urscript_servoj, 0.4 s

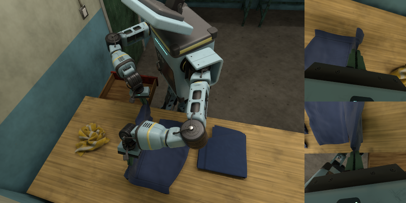R joints 100 -7 -97 93 100 -78 37, 285 136 1032, -13 7 -99, 86 -49 -14, 3. L joints 96 61 -106 101 61 -76 99, 484 429 969, 25 32 -91, 79 -61 0, 3. Torso joints 520. Base. Camera 397 770 1893, -15 -58 -80, -92 37 -10
servoj([1.7457, -0.1159, -1.6906, 1.6176, 1.7396, -1.3558, 0.6532]) # right
rq_move(248) # right
servoj([1.6696, 1.0648, -1.8538, 1.7580, 1.0682, -1.3214, 1.7344]) # left
rq_move(247) # left
set_torso([0.520])
set_base([0.000, 0.000, 0.0000])

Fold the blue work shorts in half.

servoj([1.7558, -0.1677, -1.6756, 1.6101, 1.7740, -1.3463, 0.6647]) # right
rq_move(253) # right
servoj([1.6784, 1.1406, -1.8577, 1.8382, 1.0283, -1.3336, 1.7425]) # left
rq_move(251) # left
set_base([0.000, 0.000, -0.0003])
